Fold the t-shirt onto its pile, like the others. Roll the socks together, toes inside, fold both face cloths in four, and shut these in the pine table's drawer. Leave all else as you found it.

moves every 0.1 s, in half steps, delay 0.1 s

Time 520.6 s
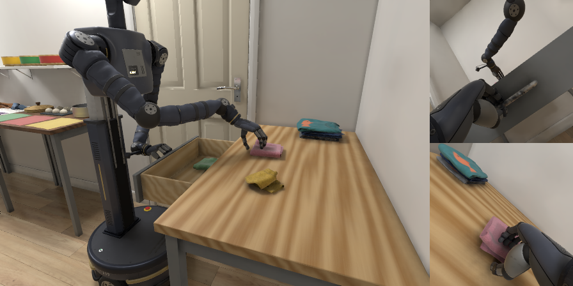C519 R538585489520598494594479473046t515516624i521577626m504577625r487578621l472580609e436542454 L436614522572558462449581528000t516458622i519444624m505445624r488445621l472442609e395557610

R498502501i500501500
R498502501
R498504501
hold
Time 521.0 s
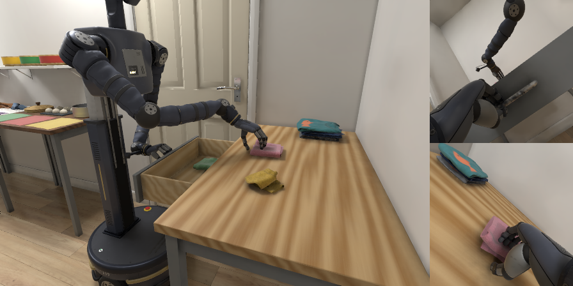C519 R538585489520598494594479473046t515516624i521577626m504577625r487578621l472580609e436542455 L436614522572558462449581528000t516458622i519444624m505445624r488445621l472442609e395557610

hold
R498504501
hold
Ri500501499
hold
Rt501501500
Rt501503500i500497500m500497500r500497500l500497500
R499502498t501505500i500498501m500499500r500494500l500494500
Rt501511499i500495500m500498500
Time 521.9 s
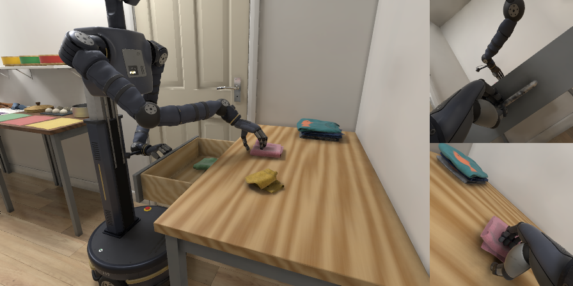C519 R538585489520598494594479473046t515516624i521577625m504577625r487578621l472580609e437542455 L436614522572558462449581528000t516458622i519444624m505445624r488445621l472442609e395557610

R500502500t501517497i500492499m500496499r500495500l500496500
R500500500t501515497i500492499m500495499r500496500l500497500
R500498500t501514496i500490498m500494499r500496500l500496500
R502500499t501510497i500491498m500494499r500495500l500495500
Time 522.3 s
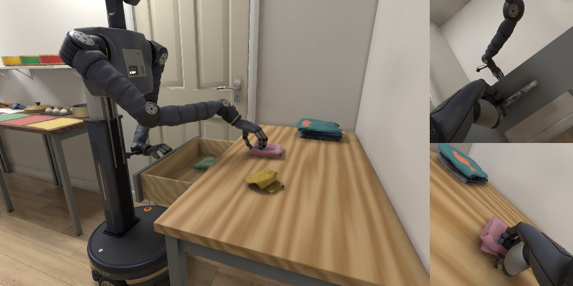C519 R539586489520598494594479473026t516531622i521571625m504573624r487572621l472574609e437541455 L436614522572558462449581528000t516458622i519444624m505445624r488445621l472442609e395557610

R502502499t500508498i500492499m500494500r500495500
R499502498t500506499i500493499m500495500l500496500
R499502498m500496500r500497500l500497500
R499502498t500506499i500493499m500495500r500496500l500496500
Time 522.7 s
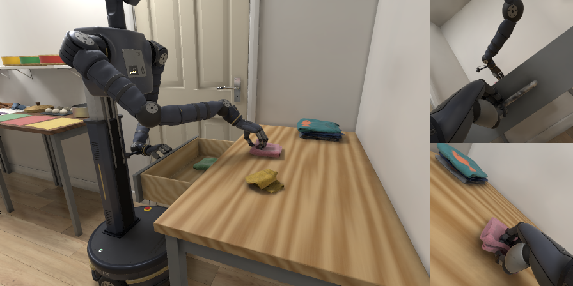C519 R540586489520598494594479473011t517540620i521565624m504567624r487566621l472569609e437541456 L436614522572558462449581528000t516458622i519444624m505445624r488445621l472442609e395557610

R500502500
R500504500t500507498i500493499m500495500r500497500l500497500
R499504498t500508497i500492498m500495499r500497500l500497500
R499502498r500497500l500497500
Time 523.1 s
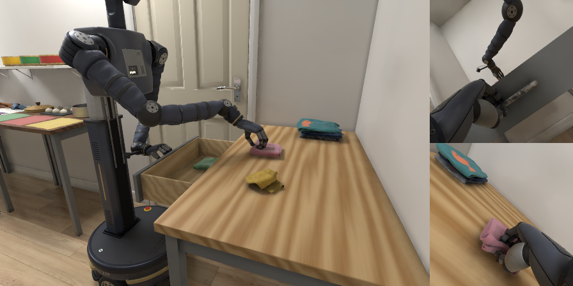C519 R541586489520598494594479473008t517540621i521563624m504564624r487563621l472565609e438540456 L436614522572558462449581528000t516458622i519444624m505445624r488445621l472442609e395557610

R501504497t500509497m500495499r500497500
Ri499492498
Rl500499500
Rt500510497r500498500l500499500
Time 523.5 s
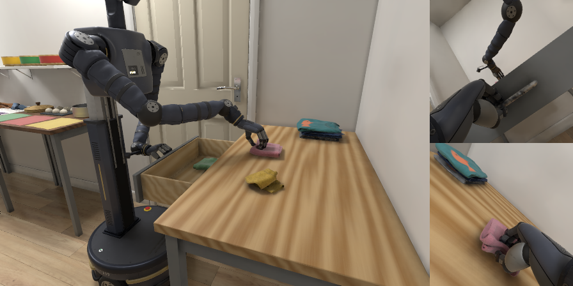C519 R541586488520598494594479474007t517540621i521562625m504562624r487560622l473561609e438540456 L436614522572558462449581528000t516458622i519444624m505445624r488445621l472442609e395557610

Ri500492498m500496499l500498500
Ri500491498
Rt500511496m501495499r500498500
Ri500491497l500499500
Rt500512496i500491497r500498500
Rl500499500
R498498501500500500500m500495498
R498492501499500498500i499490497r500498499l500499500
R497488499t500513495m500494498e503492489
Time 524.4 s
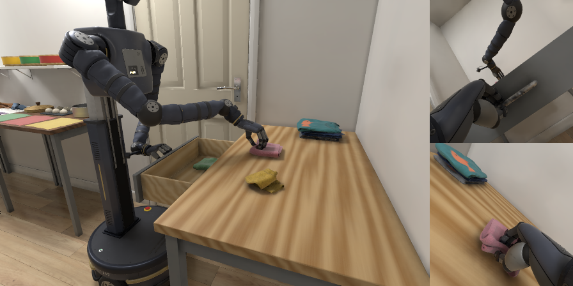C519 R542585488520598494594479474006t517540622i521561625m504561625r487558622l473559609e438540456 L436614522572558462449581528000t516458622i519444624m505445624r488445621l472442609e395557610

R497480499501500497500e507488481
R497474499499500496500e507488481
R496474501499500496500r500498500e504490486
R498472501l500499500e501492491
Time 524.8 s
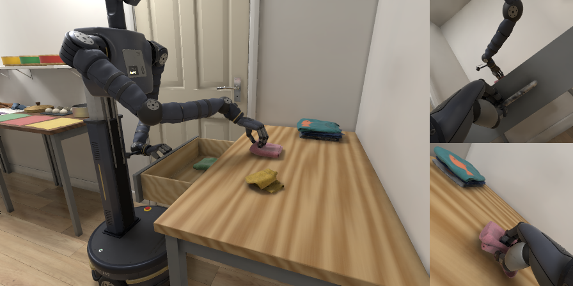C519 R542582488522597494594477474006t517540622i520562625m504560625r487557621l473558609e439538453 L436614522572558462449581528000t516458622i519444624m505445624r488445621l472442609e395557610

R497472499499498496500i500489496
R496476499
R496484501
hold
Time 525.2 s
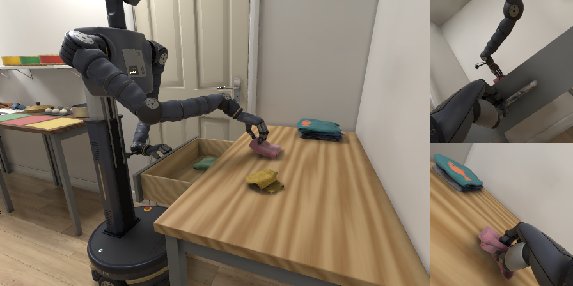C519 R542577488524597493593475475006t517540622i521562625m504560625r487556622l473557609e439537451 L436614522572558462449581528000t516458622i519444624m505445624r488445621l472442609e395557610

hold
hold
R496480501501496496500
R496464499500492494500
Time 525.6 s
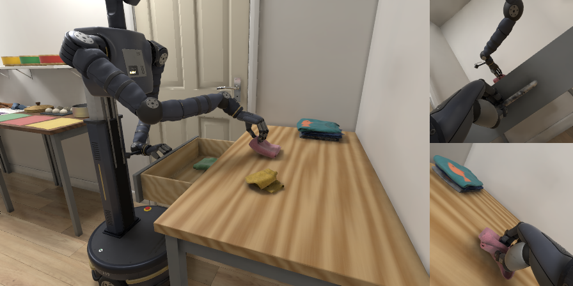C519 R542576488525597494593475475006t517540622i521562625m504560625r487556622l473557609e440537451 L436614522572558462449581528000t516458622i519444624m505445624r488445621l472442609e395557610

R496458499498492492500
R496458499498492492500
R494458502498492494500
R494458500498492494500
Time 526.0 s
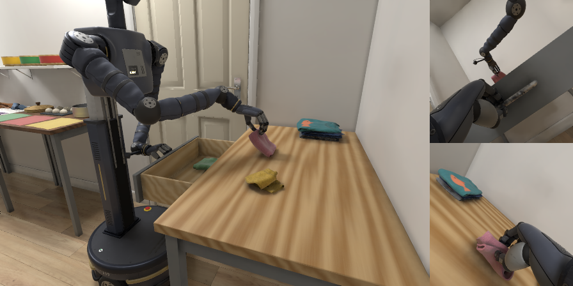C519 R542567488530595495593470481005t517540622i521562625m504560625r487556622l473557609e439536447 L436614522572558462449581528000t516458622i519444624m505445624r488445621l472442609e395557610

R496458499498492492500
R494458500500490494500e499486475
R484462503500484494500
R474466504500478494500
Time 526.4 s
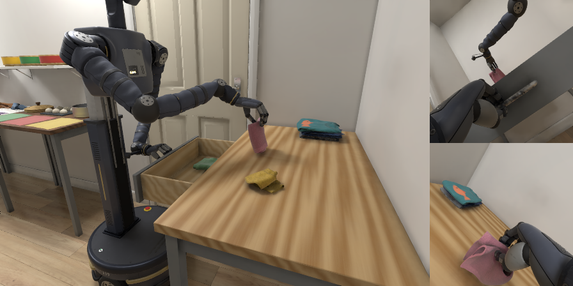C519 R541558488535594496593465488005t517541622i521562625m504560625r487556622l473557609e439534443 L436614522572558462449581528000t516458622i519444624m505445624r488445621l472442609e395557610

R470468505500476494500
R471468507500476492500
R471468507500476494500
R469470508500476494500
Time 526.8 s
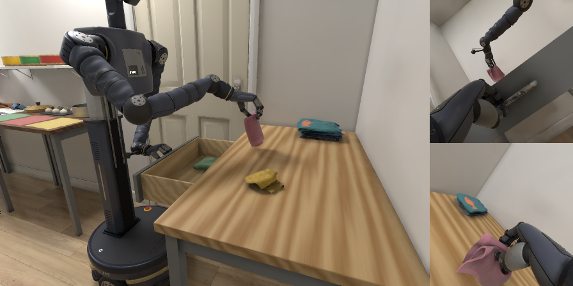C519 R535552489539592503592460505005t518541622i521562625m504560625r487556622l473557609e435533434 L436614522572558462449581528000t516458622i519444624m505445624r488445621l472442609e395557610

R459480510500474494500
R450494513501470496500
R448500514501470497500
R448498514501470497500
